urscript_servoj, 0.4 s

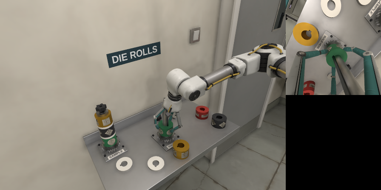R joints 98 40 -101 121 74 -78 80, 582 -91 886, 25 2 -97, 97 6 25, 68, tips 0 -29 198, 39 24 199, -40 24 199. Torso joints 308. Base. Camera 67 322 1444, 76 -43 -48, -54 -84 -10
servoj([1.7103, 0.6985, -1.7713, 2.1137, 1.2834, -1.3633, 1.3939])
rq_move(155)
set_thumb([0.000, -0.029, 0.198])
set_index([0.039, 0.024, 0.199])
set_middle([-0.040, 0.024, 0.199])
set_torso([0.308])
set_base([0.000, 0.000, 0.0000])

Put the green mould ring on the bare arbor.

servoj([1.7375, 0.7019, -1.7482, 2.1253, 1.3233, -1.3857, 1.3865])
rq_move(153)
set_thumb([0.000, -0.031, 0.198])
set_index([0.039, 0.024, 0.200])
set_middle([-0.042, 0.025, 0.199])
set_base([0.000, 0.000, 0.0001])
